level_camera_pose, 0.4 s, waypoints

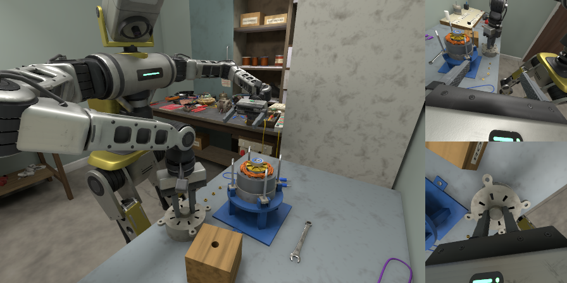R -80 375 430, 0 100 0, -92 0 -39, 29. L 93 228 716, -56 35 -75, -80 0 60, 110. Base. Camera 426, -1 39 92, 100 2 0
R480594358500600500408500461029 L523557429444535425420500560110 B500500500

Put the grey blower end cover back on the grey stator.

R480590358500600500408500461000
